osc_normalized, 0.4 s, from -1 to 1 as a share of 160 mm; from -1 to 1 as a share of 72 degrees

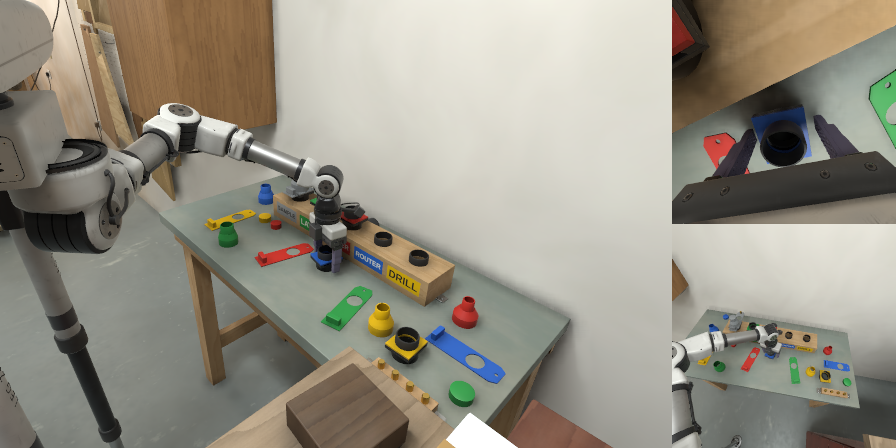R 723 186 22, 0 0 -100, 20 -98 0, 80. Base. Camera 416 -662 640, 32 81 -49, 94 -35 3

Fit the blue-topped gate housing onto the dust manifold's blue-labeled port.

[0.000, 0.000, 0.000, 0.000, 0.000, 0.000, 0.16, 0.000, 0.000, 0.000]
